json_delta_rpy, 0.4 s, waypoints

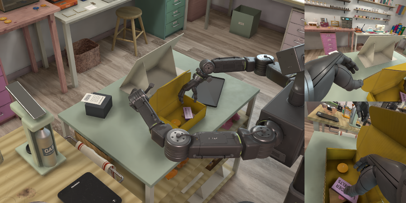R 569 -26 917, -24 20 -95, 64 77 0, 54, tips 13 6 105, 18 72 105, 3 72 105, -10 73 102, -23 75 91. L 659 216 1031, -1 -71 -71, -100 0 1, 26, tips 12 -20 104, 18 -59 105, 3 -58 105, -11 -59 102, -23 -61 92. Base. Camera -224 1139 2027, 52 -58 -62, -74 -68 1

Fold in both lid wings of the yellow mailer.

{"right": {"position": {"x": 2.3, "y": -65.6, "z": 54.6}, "rotation": {"roll": 9.3, "pitch": 4.1, "yaw": -16.6}, "grip": 0.42, "thumb": {"thumb_x": 0.0, "thumb_y": 11.1, "thumb_z": -0.6}, "index": {"index_x": 0.0, "index_y": -10.2, "index_z": 0.0}, "middle": {"middle_x": 0.0, "middle_y": -9.7, "middle_z": 0.0}, "ring": {"ring_x": 0.0, "ring_y": -9.6, "ring_z": 0.0}, "little": {"little_x": 0.0, "little_y": -10.4, "little_z": 0.0}}, "left": {"position": {"x": -0.5, "y": -3.5, "z": -2.3}, "rotation": {"roll": -0.1, "pitch": -0.6, "yaw": 0.0}, "grip": 0.36, "thumb": {"thumb_x": 0.0, "thumb_y": 2.0, "thumb_z": 0.0}, "index": {"index_x": 0.0, "index_y": -2.0, "index_z": 0.0}, "middle": {"middle_x": 0.0, "middle_y": -2.0, "middle_z": 0.0}, "ring": {"ring_x": 0.0, "ring_y": -2.0, "ring_z": 0.0}, "little": {"little_x": 0.0, "little_y": -2.0, "little_z": 0.0}}, "base": {"forward": -0.1, "left": 0.1, "turn_left": 0.0}}
